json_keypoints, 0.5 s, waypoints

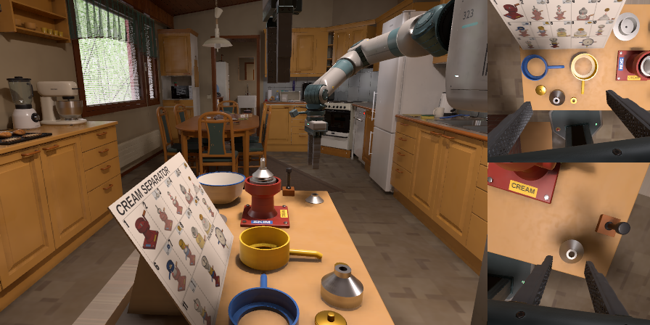R 344 -486 153, 0 0 -100, -1 -100 0, 56. L 564 -8 463, 0 0 -100, 0 -100 0, 128. Base. Camera 674 667 449, -6 -97 -24, -100 6 -1
{"right": {"points": [343.8, -485.8, 273.2, 343.9, -447.9, 153.3, 343.3, -523.5, 153.2]}, "left": {"points": [564.5, -8.6, 583.3, 564.3, -82.5, 463.2, 564.3, 65.5, 463.4]}, "base": [0.0, 0.0, 0.000]}

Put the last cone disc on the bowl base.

{"right": {"points": [328.9, -495.7, 172.3, 329.0, -457.9, 52.3, 328.5, -533.5, 52.3]}, "left": {"points": [564.6, -8.8, 583.2, 564.5, -82.5, 463.0, 564.6, 65.5, 463.3]}, "base": [0.2, -0.1, 0.000]}
